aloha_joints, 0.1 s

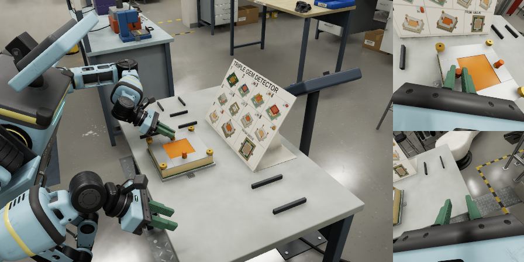R joints 147 94 -107 116 -101 54 19, 523 -480 168, 76 9 -64, 12 -99 0, 34. L joints 114 25 -95 121 -152 85 91, 546 32 76, 81 -13 -57, -16 -99 0, 15. Torso joints 390. Base. Camera 554 -1004 749, 7 84 -54, 99 -12 -5
[1.994, 0.443, -1.658, 2.110, -2.655, 1.483, 1.592, 0.13, 2.564, 1.640, -1.861, 2.021, -1.770, 0.935, 0.334, 0.31, 0.390, 0.000, 0.000, 0.000]

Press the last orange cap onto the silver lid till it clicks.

[1.973, 0.442, -1.672, 2.101, -2.669, 1.472, 1.596, 0.00, 2.563, 1.636, -1.862, 2.017, -1.770, 0.934, 0.334, 0.31, 0.390, 0.000, 0.000, 0.000]
